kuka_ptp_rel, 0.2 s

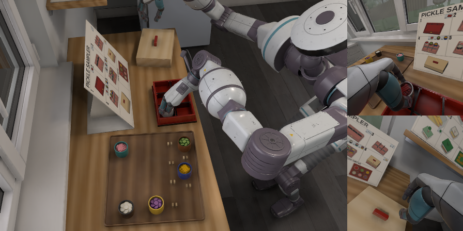R joints 37 68 45 116 58 -105 28, 541 -670 168, 6 -3 -100, 88 -48 7, 27, tips 22 34 153, 30 82 155, 6 82 154. L joints 138 12 -92 114 60 -97 135, 668 -188 70, 17 -30 -94, -88 -48 -1, 28, tips 21 -25 153, 22 -90 154, 9 -56 78. Torso joints 277. Base. Camera 1027 670 1102, -27 -59 -76, -91 41 0

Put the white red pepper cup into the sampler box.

R: PTP_REL {A1 -0.02, A2 -0.06, A3 0.05, A4 -0.02, A5 -0.02, A6 0.00, A7 -0.07}
R: GRIP(27.9)
L: PTP_REL {A1 -0.40, A2 -0.14, A3 -0.29, A4 -0.03, A5 -0.48, A6 0.08, A7 0.19}
L: GRIP(13.4)
L: SET_thumb({thumb_x -0.3, thumb_y 13.9, thumb_z 2.9})
L: SET_index({index_x -1.2, index_y -13.7, index_z 2.9})
